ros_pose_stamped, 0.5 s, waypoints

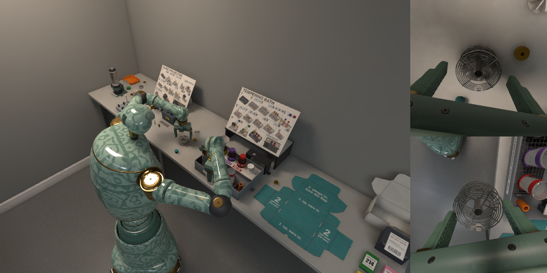R 400 -249 1032, 0 0 -100, 87 49 0, 76. L 488 280 858, 0 0 -100, 73 -68 0, 98. Base. Camera -70 -935 2008, 39 65 -65, 86 -52 0
right_pose: {position: {x: 0.4001, y: -0.2492, z: 1.0319}, orientation: {x: -0.504, y: -0.863, z: 0.000, w: 0.002}}
right_gripper: {position: 0.0762}
left_pose: {position: {x: 0.4885, y: 0.2795, z: 0.8584}, orientation: {x: -0.917, y: -0.398, z: 0.000, w: 0.001}}
left_gripper: {position: 0.0976}
base: {forward: 0.0000, left: 0.0000, turn_left: 0.000}

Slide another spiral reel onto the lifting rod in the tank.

right_pose: {position: {x: 0.4000, y: -0.2494, z: 1.0322}, orientation: {x: -0.504, y: -0.863, z: 0.000, w: 0.002}}
right_gripper: {position: 0.0703}
left_pose: {position: {x: 0.4881, y: 0.2796, z: 0.8452}, orientation: {x: -0.917, y: -0.398, z: 0.000, w: 0.001}}
